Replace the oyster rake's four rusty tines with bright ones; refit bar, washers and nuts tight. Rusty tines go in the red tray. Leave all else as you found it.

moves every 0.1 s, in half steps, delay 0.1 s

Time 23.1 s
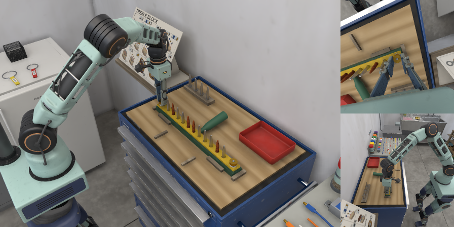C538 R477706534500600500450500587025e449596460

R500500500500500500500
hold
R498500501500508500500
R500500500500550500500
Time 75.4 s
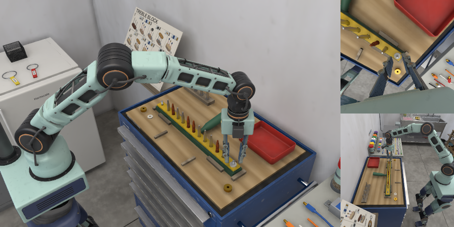C538 R540706444500600499599500487032e459604431

R500514500502506499500
hold
R500500500
hold
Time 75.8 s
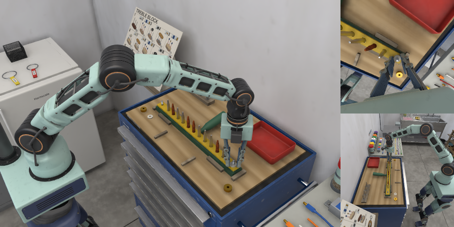C538 R539708444500600500599500483023e460604431

hold
hold
hold
R500486500500508500500
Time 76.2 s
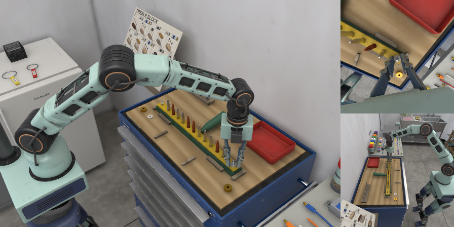C538 R540708444500600500599500484022e460604431

R500472500500518500500
R494458496500530500500
R484456490500538500500
R460468475500546500500
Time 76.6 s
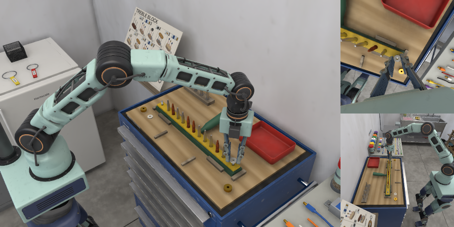C538 R539702444500600500594500467022e458602432

R441490463500556500500
R442524462501564502500
R455554469499566503500
R474570484499558503500
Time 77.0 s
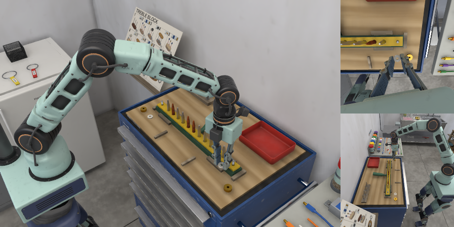C538 R527704436500600500567500426022e449593432

R488568495500548500500
R497552499500532500500
R500530500500518500510
R500514500500508500509
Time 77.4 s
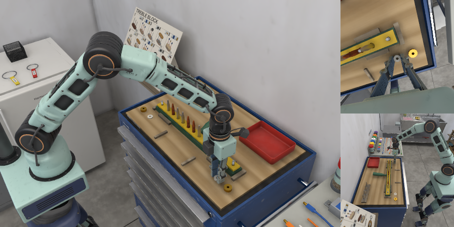C538 R525716435500600500546500411025e453596434

hold
hold
R500500500500500500500
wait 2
R500486500500506500500
R498470501500514500500
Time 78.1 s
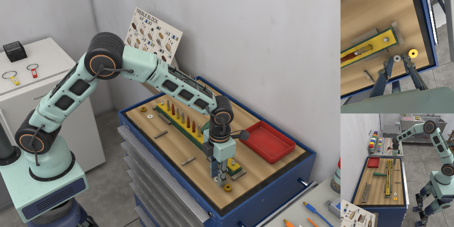C538 R525716435500600500544500410032e452596434

R499442503500528500500
R498420505500544500516
R495404516500556500500
R490406532500562500500
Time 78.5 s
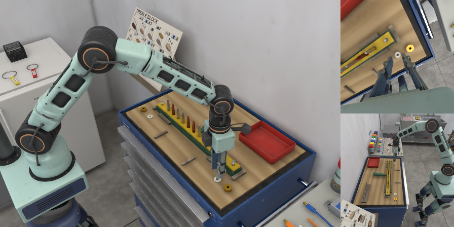C538 R525705435500600500525500403032e448592436

R484434553501558502500
R480466571501554502500
R474488590499554503500
R469498606498556501500
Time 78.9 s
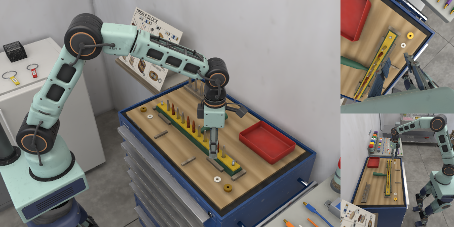C538 R522690446500600501482501402048e440586443

R467500611500556500500
R466502614500558500500
R468502608500556500500e486496539
R470504603500552500500
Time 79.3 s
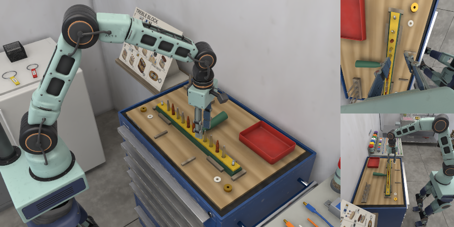C538 R514690472500600499439500421048e435584455

R476512582503542501500
R483526558503532501500
R491546531
R497562511500506500500
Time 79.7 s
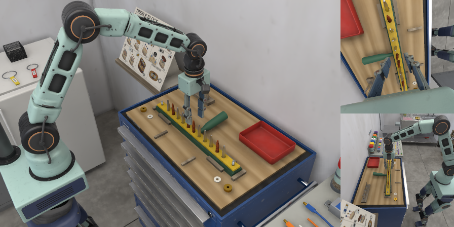C538 R509694488500600500419500441048e435586462

R501566502
R502562499
R500546500
R500528500502500499460
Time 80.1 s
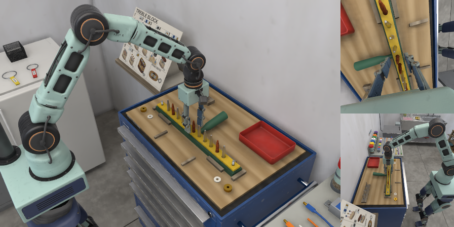C538 R509707488500600499418499442048e440590464

R500512500502500499460
R499504498500500500460
R500500500500498500460
hold
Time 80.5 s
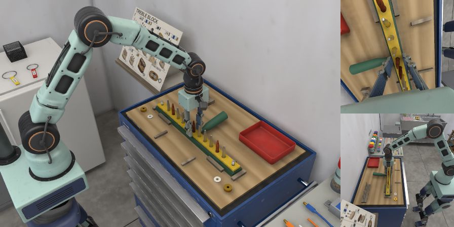C538 R509710488500600500418500442032e441590464

hold
hold
hold
R500484500
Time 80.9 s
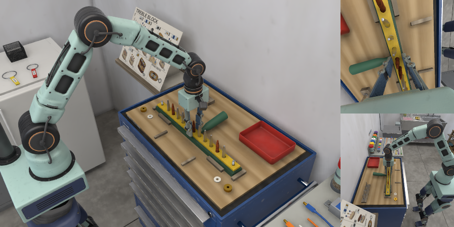C538 R509710488500600500418500442031e441590464

R500468500
R502450499
R502438499499500498500
R503444501
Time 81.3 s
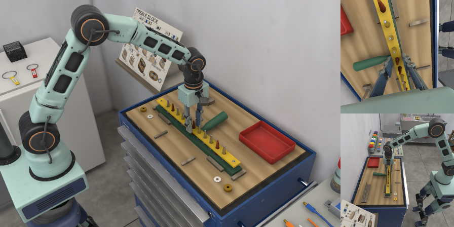C538 R509703488500600500418500442032e439588463

R500460500
hold
R499490498
hold
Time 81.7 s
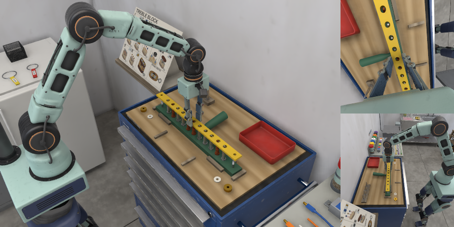C538 R509697488500600500418500442031e436586462

hold
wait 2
R500480500
R497466499
R484458490
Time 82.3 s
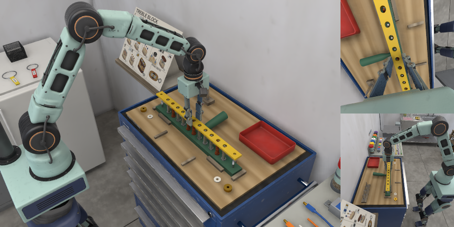C538 R509695488500600500418500442031e435586462

R469462478
R448474464
R433490453
R427512450
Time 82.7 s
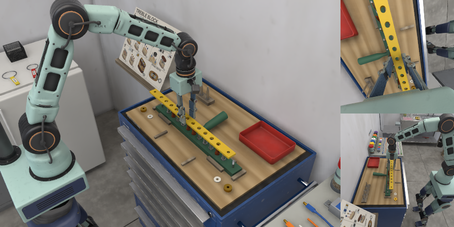C538 R501689483501600500418501442031e428581458

R434530455
R455552469
R473568482
R487572493
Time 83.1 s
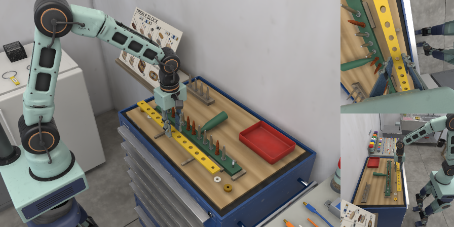C538 R489701474501600500418501442031e422577454

R495566498
R498546501
R497530499500500500514
R499512498
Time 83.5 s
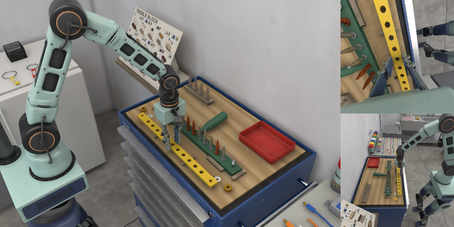C538 R488713474500600500418500443032e428580457

hold
hold
hold
hold
R500486500501498502500
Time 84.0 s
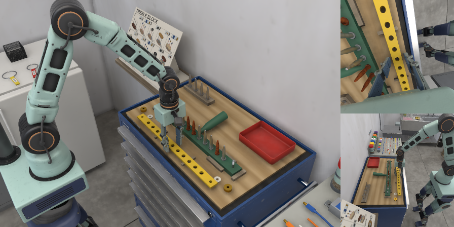C538 R488713474500600500418500442046e428581457

R500468500505498504500
R501440502508496507500
R501418506509492509480
R503410523513490512500
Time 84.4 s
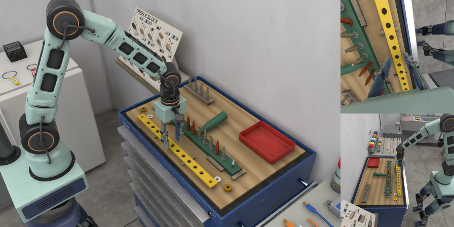C538 R488704474497600504420500440046e424578453

R503420541514490513500
R506450564514492513500
R505478589513492512500
R505496607513490512500
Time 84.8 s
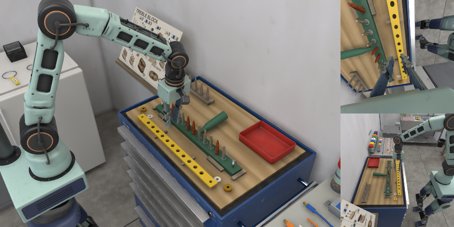C538 R489689485488598513424499435026e425579454

R506502614515490512500
R505504607514492511500
R505508594513494509500
R503522568510496506500
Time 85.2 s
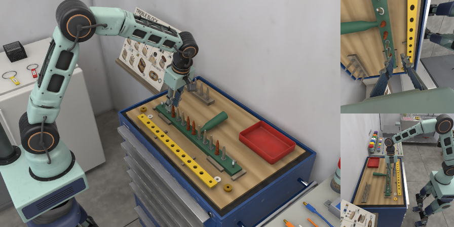C538 R490690505479596520428499430026e433584459

R501538542506498504500
R503552519e526520502
R500556504e524518499
R501546497502500499500e517514503
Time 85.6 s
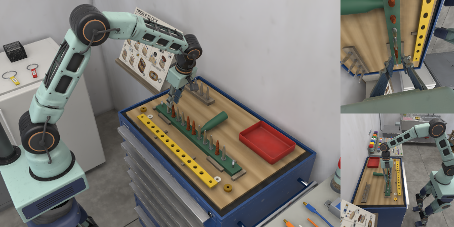C538 R491699516475594523430499429026e441590463

R500530500502500499474
R500514500
hold
hold
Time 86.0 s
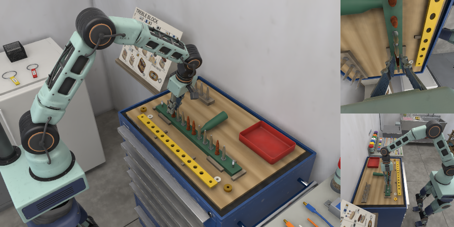C538 R491704516476594524430500429011e442591464

hold
hold
hold
hold
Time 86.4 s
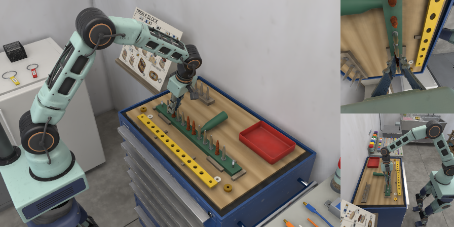C538 R491704516476594524430500429010e442591464

R500484500
R503466501
R509446500499500498500
R521436503495498494500
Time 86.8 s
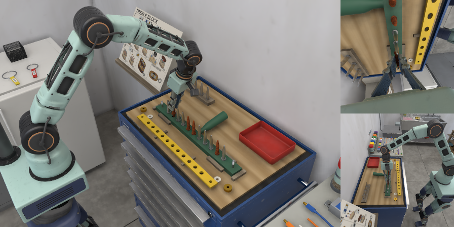C538 R492698516477594524430501429010e440589463

R550444506488498486500
R580464507484496477500
R601484496478496471500
R611492479476496467500
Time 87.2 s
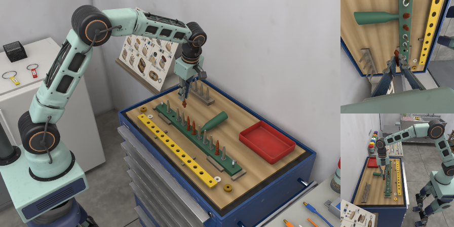C538 R504689517488598514432502427010e439590466

R610498464476494467500
R609500454476494467500
R609504449475494468500
R609506449474494466500
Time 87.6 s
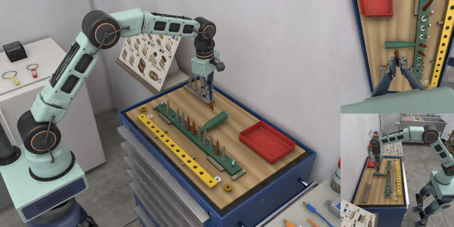C538 R528689509511599496436504423010e443596473

R608510447475496468500
R606514444476496470500
R604522440477496473500
R601528437478494475500
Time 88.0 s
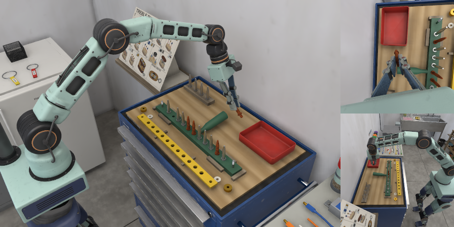C538 R553691496534591478440503420010e450607479

R598534437478496475500
R592534438481496476500
R577530448484496481500
R561524457488498486500
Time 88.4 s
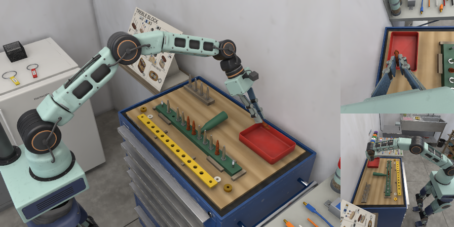C538 R573698484548581467443501418010e458619481

R542518472492498488500
R526512480494498492500
R511506490
hold
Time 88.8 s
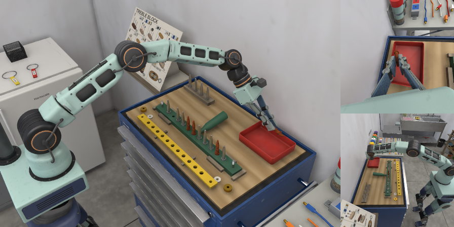C538 R579700480553577464443500418010e460623481

hold
hold
R500508500
R500522500
R498536501
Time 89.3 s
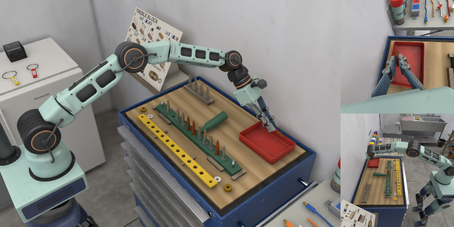C538 R579702480553577464443500418010e460624482

R498540501
R498534501
R498522501500498500513
R499510503
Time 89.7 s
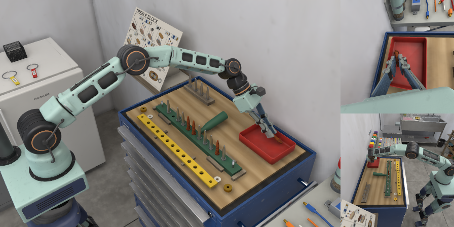C538 R579710480553576464444500417013e461627483

hold
hold
hold
hold
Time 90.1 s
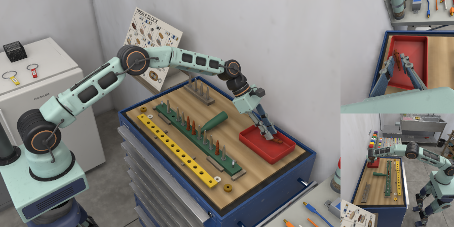C538 R579710480553576464444500417024e461628483

hold
R501486497504502503500
R501468497505502506500
R499440498514502513500
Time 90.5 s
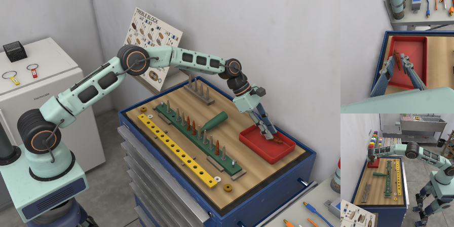C538 R579707480551578465443500418024e462626481

R493422499519502520503
R476418501521504523500
R454434508523504527500
R429458516524504526500
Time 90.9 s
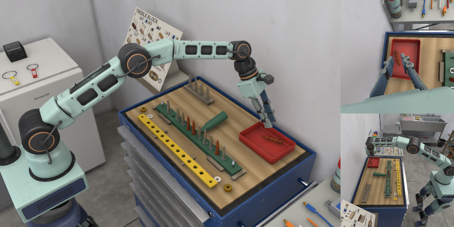C538 R575693480539588475441503419027e464623474

R409482519524504526500
R395494522523504527500
R391498524522506529500
R391500524522506529500e471448465
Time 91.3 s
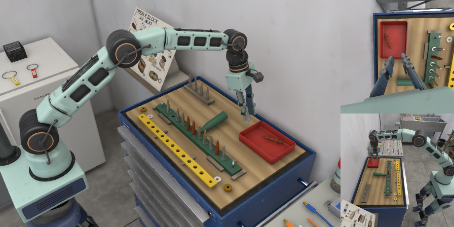C538 R556689484521597490438505422027e458609467

R391500524522504529500
R391500524522504529500
R391502524523506531500
R391502524523506531500
